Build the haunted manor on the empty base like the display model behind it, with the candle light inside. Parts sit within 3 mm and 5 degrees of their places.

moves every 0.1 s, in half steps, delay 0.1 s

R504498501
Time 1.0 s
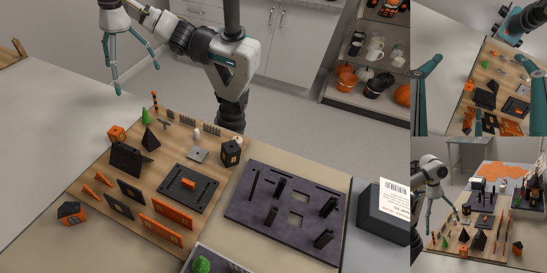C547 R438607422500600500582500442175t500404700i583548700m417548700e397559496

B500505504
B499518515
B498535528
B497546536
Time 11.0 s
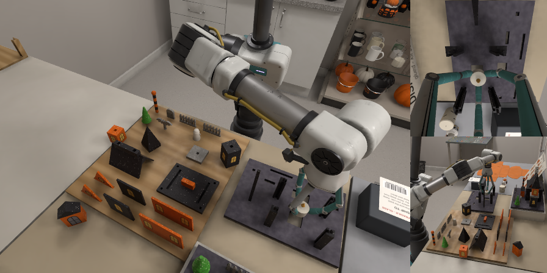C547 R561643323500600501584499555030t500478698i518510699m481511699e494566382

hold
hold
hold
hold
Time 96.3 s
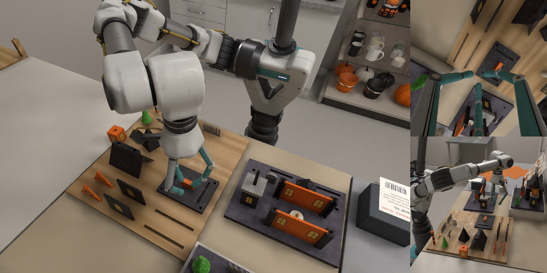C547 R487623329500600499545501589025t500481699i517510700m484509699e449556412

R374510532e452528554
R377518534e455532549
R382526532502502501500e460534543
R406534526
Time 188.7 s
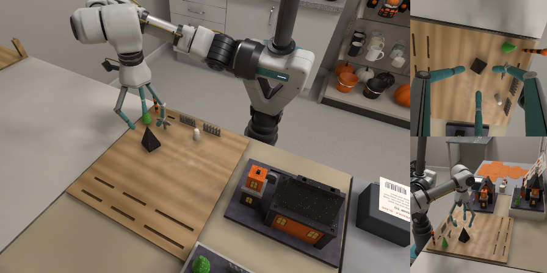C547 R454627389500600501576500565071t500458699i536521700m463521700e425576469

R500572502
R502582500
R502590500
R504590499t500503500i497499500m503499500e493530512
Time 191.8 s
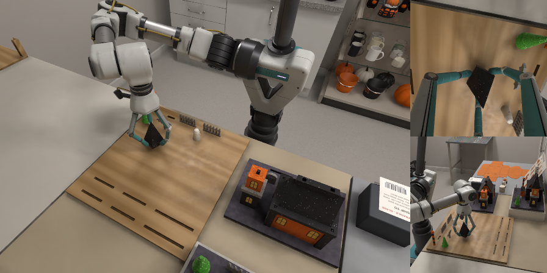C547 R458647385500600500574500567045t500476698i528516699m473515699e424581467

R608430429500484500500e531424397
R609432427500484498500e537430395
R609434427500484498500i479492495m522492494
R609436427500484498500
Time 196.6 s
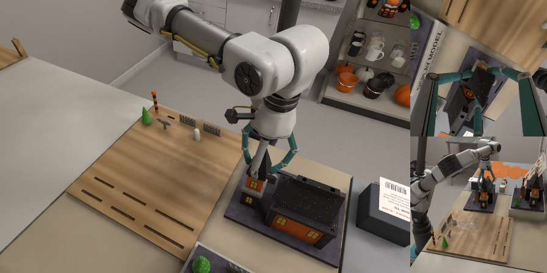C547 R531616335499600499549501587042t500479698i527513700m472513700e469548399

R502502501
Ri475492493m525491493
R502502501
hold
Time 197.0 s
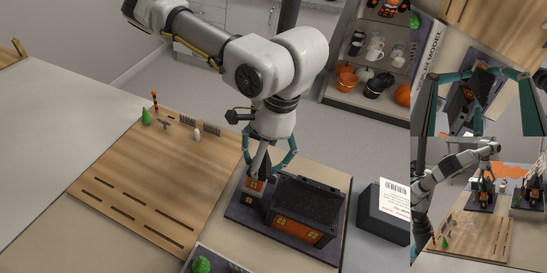C547 R531617335499600499549501587042t500479698i527513700m472514700e469548399

R502502501
hold
R502502501
hold
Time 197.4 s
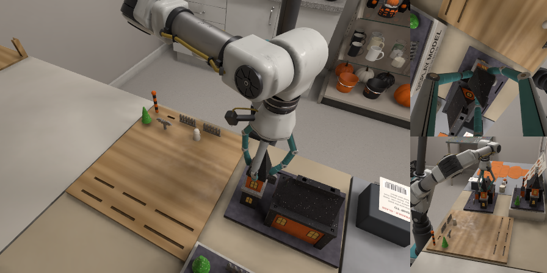C547 R531618335499600499549501587042t500479698i527513700m472514700e469548399

R502502500
Rm525492493
R502502501
R502502501
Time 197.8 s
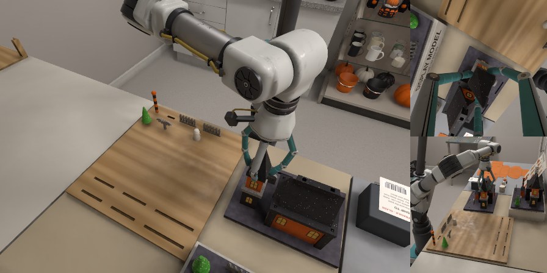C547 R531618335499600499549501587042t500480698i527513700m472514700e468549399

R502502501
hold
R502502501
hold
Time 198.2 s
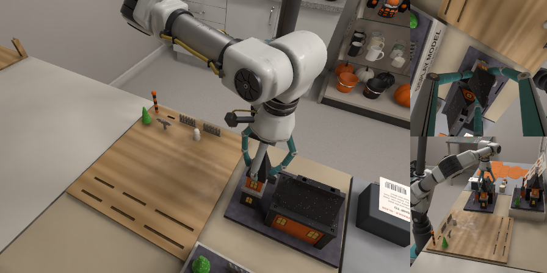C547 R531619335499600499549501587042t500480698i527513700m472514700e468549399

R502502501
hold
R502502501t500508498m526493493
hold
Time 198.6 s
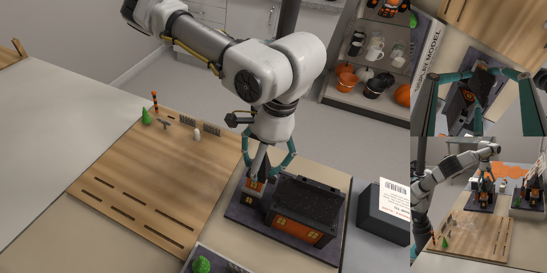C547 R531619335499600499549501587042t500480698i527513700m472514700e468549399

R502502501
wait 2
Rt500504499i487496497m513496497
Rt500500501i500500501m500500501
Rt500499500i501500500m499500500
Rt500498500i501501500m499501500
Rt500498499i501501499m499501499
Rt500497500i502502500m499502500
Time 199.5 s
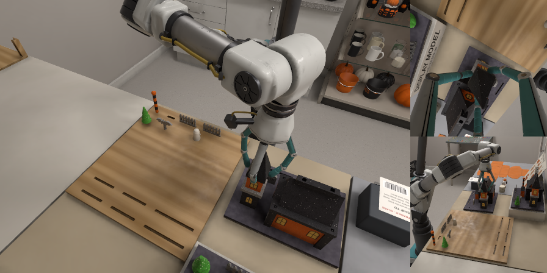C547 R531620335499600499549501587046t500478698i529514700m470515700e468549399

Rt500488501i506505500m494505500
Rt500486501i506505500m494505500
Rt500489501i503503500m496504500
Ri500501500m501501500
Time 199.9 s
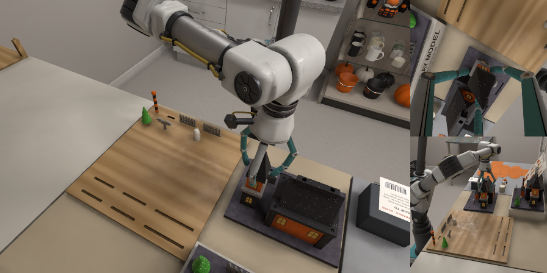C547 R531620335499600499549501587062t500466699i534518700m465519700e468549399

hold
Rt500499500m502499500
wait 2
R502474501
R502446501
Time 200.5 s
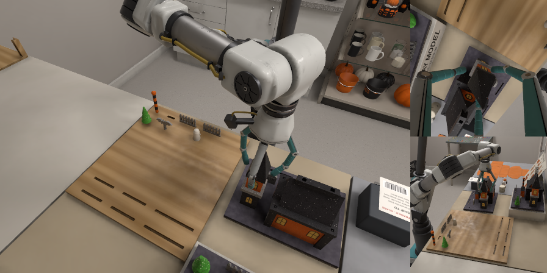C547 R531620335499600499549501587065t500461699i534519700m466520700e468549399

R504414501
R502394501t500503500i497499500m503498500
R501386504t500508500i492496500m508496500
R498386509t500512500i489494500m511494500e527464518
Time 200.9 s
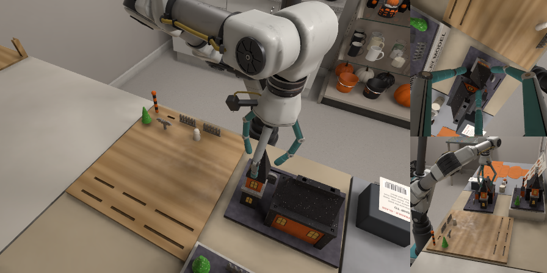C547 R531606335499600499549501587062t500463699i533519700m467519700e470546400

R485384522t500512500i489494499m511494499
R471386538t500511500i490494499m510494499
R448408563t500504499i494496498m506496498
R430442582t500501500i499500500m501499500
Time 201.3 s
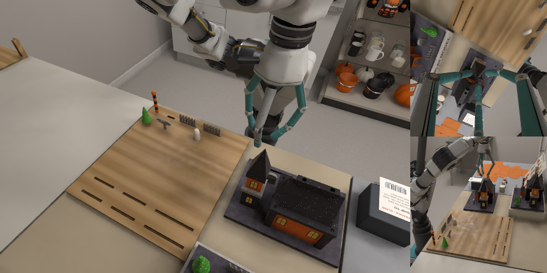C547 R527587339499600499549501587031t500478699i519511699m481511699e473539405

R417486596t500501500i500500501m500500501
R414518600t500507499i493496499m507496499e407520588
R416544600t500501500i499500500m501499500e403532589
R420560597t500502500i497498499m504498499e407542588
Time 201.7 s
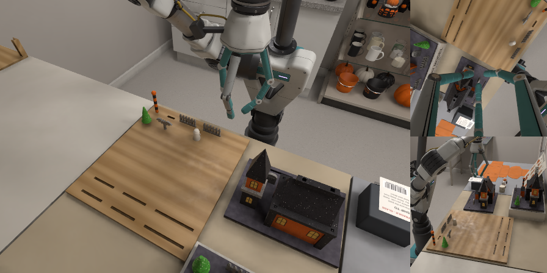C547 R513585354499600498549502587022t500482698i515508698m485509699e461539418

R422570592502498501500t500498501i502501501m498502501e408552585
R426576589e415558586
R427580587m498501501e419564587
R427580587502500500500e424570590
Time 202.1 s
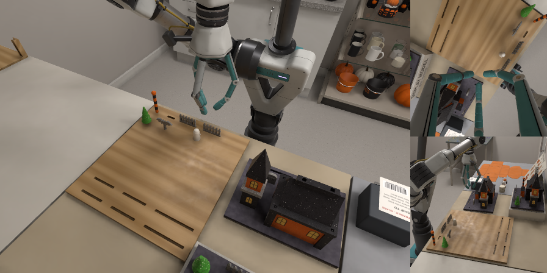C547 R501595368499600499548502588024t500481699i516509699m484510699e446546433

R427582587e429576595
R429582586
R429584586502498500500
R429584586
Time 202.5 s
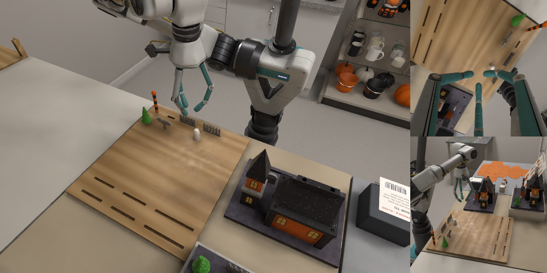C547 R488609382500600499548501588025t500481699i516509699m483510700e434558449

R429584586
R431586584
R433586583
R435584578
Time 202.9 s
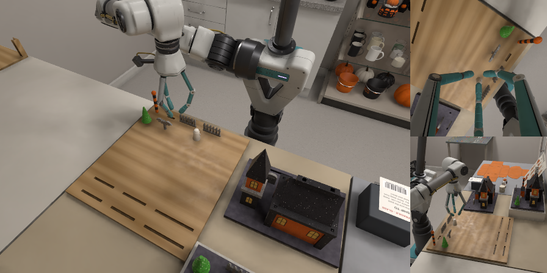C547 R474625398500600499547501588025t500481699i516509699m483510700e426574466

R445574568
R460560552
R477538531
hold
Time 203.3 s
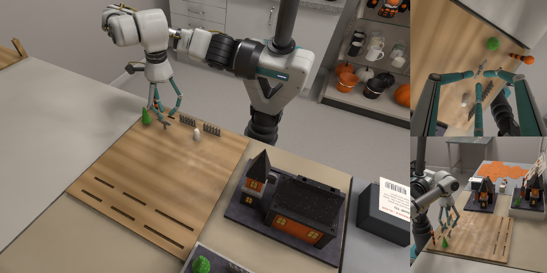C547 R465638408500600499548500588025t500481699i516509699m483510700e424590482

hold
hold
hold
R504516499
R504532499t500502500i498499500m502498500
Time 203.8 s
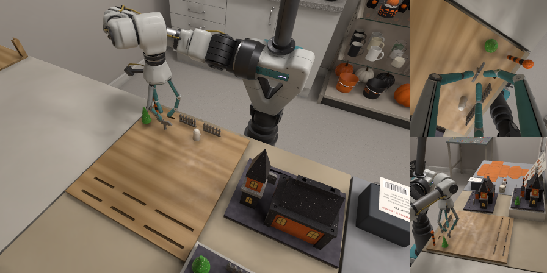C547 R464639409500600500547500588025t500481699i516509699m483510700e424592484

R504544499t500505500i496498500m504497500
R502540500500498500500m505497500
R502528501t500501500i498499500m502499500
Rt500505498i493496497m508496497
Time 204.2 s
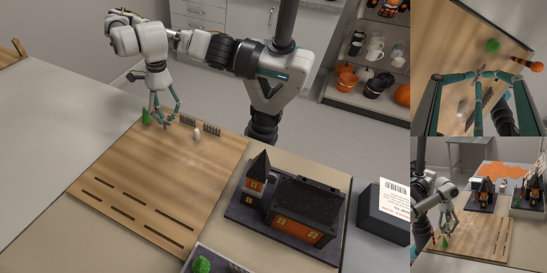C547 R464645409500600500547500588019t500484699i514508699m486508700e424594485

R502502501500500500500t500501500i499499500m502499500
Rt500505499i495497499m506497498
Rt500497501i500500502m501499501
Ri498499501m502498501
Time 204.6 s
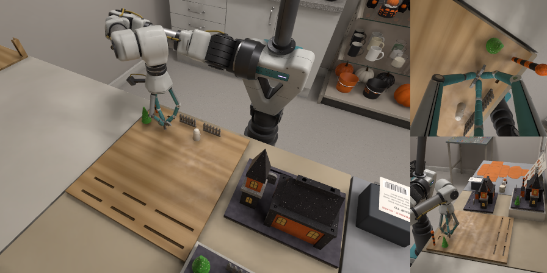C547 R464648409500600500547500588010t500487699i510506698m491505699e424595485

Ri498498501m497501501
Ri496498500
Ri496497500
Ri496498500
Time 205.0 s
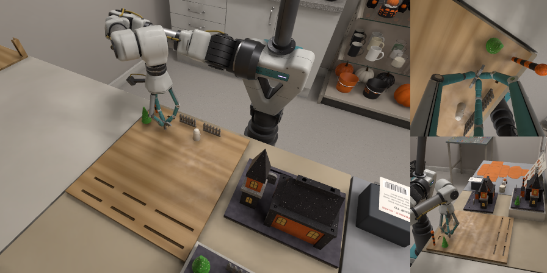C547 R464647409500600500547500588010t500485699i507504699m491505699e424595485

Rt500503499i497498498m505498498
Rt500508498i492496496m510494497
Rt500512496i488493494m514492495
Rt500510497
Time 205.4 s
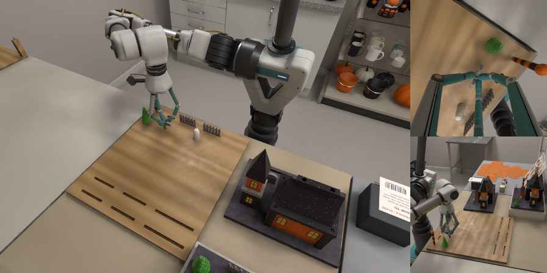C547 R464647409500600500547500588004t500486699i503502698m493504698e424595485

Ri488492494m512493495
Ri488493495
hold
Rt500509497
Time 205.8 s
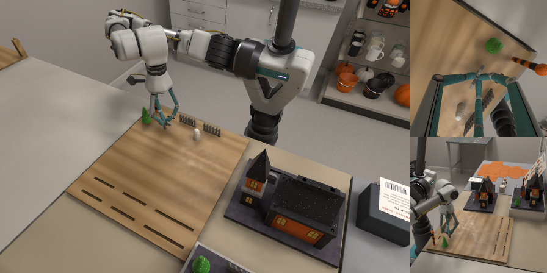C547 R464647409500600500547500588002t500488698i503502698m494503698e424595485

hold
hold
R504484501e504494507
R504470501
R504452501
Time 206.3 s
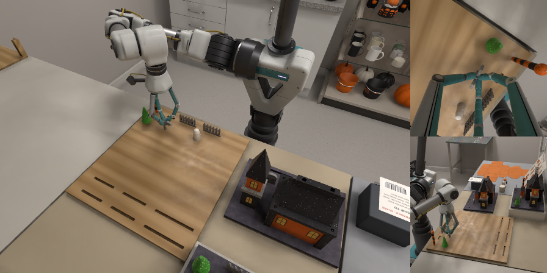C547 R464647409500600500547500588002t500488698i503502699m494503698e424595485

R506442499
R520434482
R539428465
R562426445
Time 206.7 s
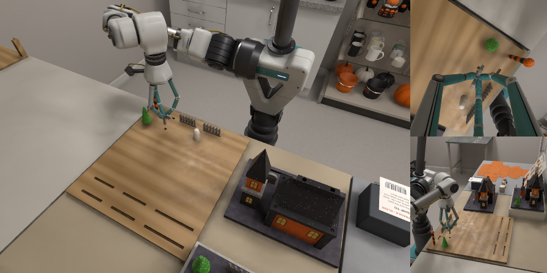C547 R465637408500600500547500588002t500488698i503502699m494503698e424591483

R577424431e509406407
R586424424
R589424421
R589426421498498500500
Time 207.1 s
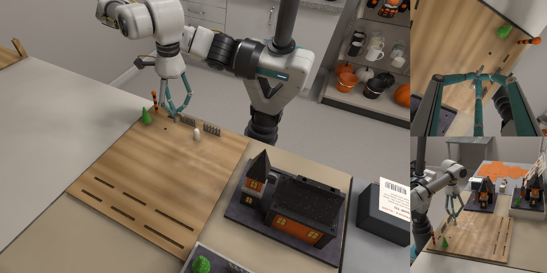C547 R477625397500600501547500588002t500488698i503502699m494503698e426575467

R591426419e541418401
R591428421e548422405
R591428421e555426409
R591428421
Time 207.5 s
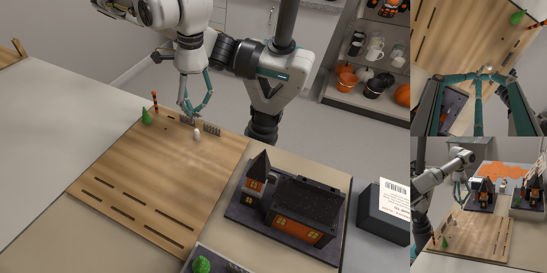C547 R492613384499600500546500589002t500488698i503502699m494503698e433560449

R589430419
R591428419498498499500
R591430421
R591430419e579450422
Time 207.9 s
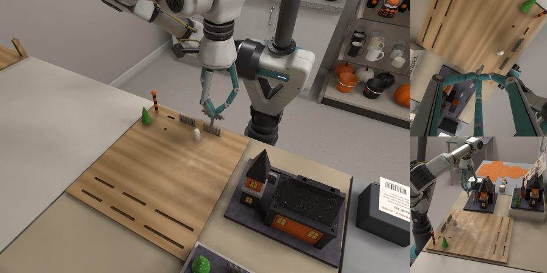C547 R507601370500600500546500589002t500488698i503502699m494503698e444548433

R591432419498500500500
R593434418
R595438418498498500500
R594442416
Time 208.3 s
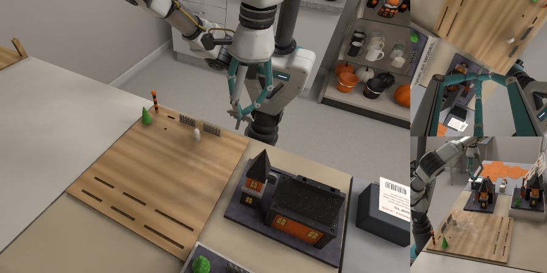C547 R522590356499600500545501589002t500488698i503502699m494503698e459540420

R596446414
R599456413
R601468412496500501500
R599492413e612506430
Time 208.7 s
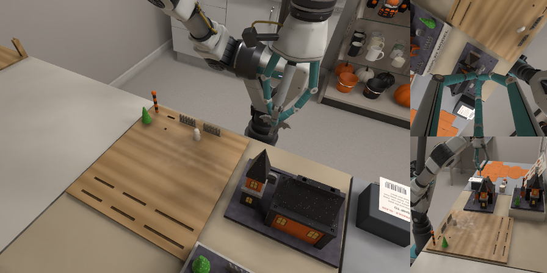C547 R537582342500600499545501589002t500488698i503502699m494503698e478536406

R594518416e601516435
R576556433
R555582451498498500500
R530588474
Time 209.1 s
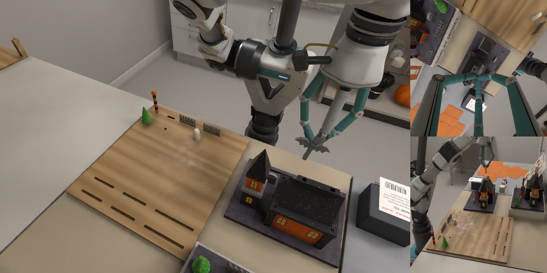C547 R552586329499600499545502589002t500488698i503502699m494503698e495538395

R514572490
R508544498
hold
R502506501
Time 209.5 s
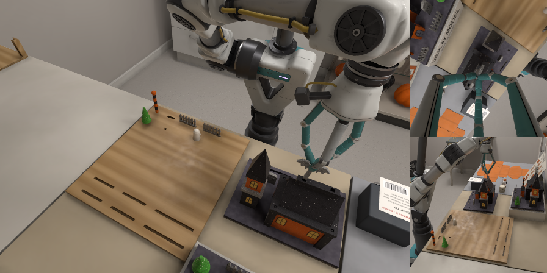C547 R555598326499600498544502590002t500488698i503502699m494503698e495542391

hold
hold
hold
R505498503500502500500
R506500507499504502500
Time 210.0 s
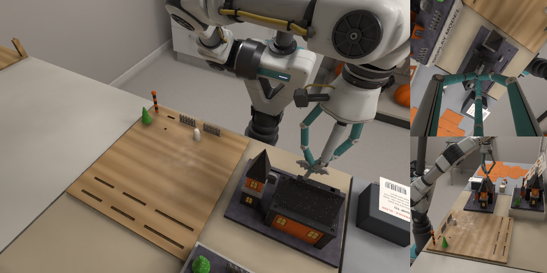C547 R554598326499600498544502590002t500488698i503502699m494503698e494542391

R506502509499506502500
R506506507
R503510505
R502512501
